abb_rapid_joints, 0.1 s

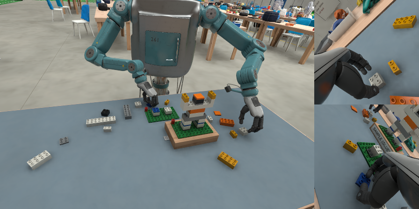R joints 37 32 -68 116 26 -61 21, 368 -28 3, 1 -1 -100, 61 79 0, 8, tips 18 30 107, 18 62 108, 6 44 71. L joints 33 62 -42 100 30 -64 65, 505 431 46, 0 0 -100, -89 -46 0, 41, tips 15 -19 124, 24 -74 125, 7 -74 125. Torso joints 320. Base. Camera 1096 63 524, -82 -6 -57, -11 99 6
T_ROB_R: MoveAbsJ [36.6,31.8,-68.3,115.7,26.2,-61.1,21.2], vmax, fine, tool0;
T_ROB_R: g_MoveTo 7.7;
T_ROB_R: Set_thumb [17.5,30.2,106.6];
T_ROB_R: Set_index [18.3,61.9,107.8];
T_ROB_R: Set_middle [6.3,43.7,70.5];
T_ROB_L: MoveAbsJ [32.7,62.4,-41.6,100.0,29.8,-63.9,65.0], vmax, fine, tool0;
T_ROB_L: g_MoveTo 40.6;
T_ROB_L: Set_thumb [15.4,-18.7,124.3];
T_ROB_L: Set_index [24.2,-74.5,125.4];
T_ROB_L: Set_middle [6.8,-74.2,125.4];
Set_torso [320.3];
Set_base [0.0,0.0,0.0];

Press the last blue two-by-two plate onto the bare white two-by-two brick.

T_ROB_R: MoveAbsJ [37.0,31.7,-67.9,116.7,26.4,-62.4,21.7], vmax, fine, tool0;
T_ROB_R: g_MoveTo 0.0;
T_ROB_R: Set_thumb [18.2,32.6,105.5];
T_ROB_R: Set_index [18.8,57.6,105.8];
T_ROB_R: Set_middle [6.3,43.7,68.2];
T_ROB_L: g_MoveTo 40.4;
T_ROB_L: Set_thumb [15.4,-18.8,124.3];
T_ROB_L: Set_middle [6.8,-74.3,125.4];
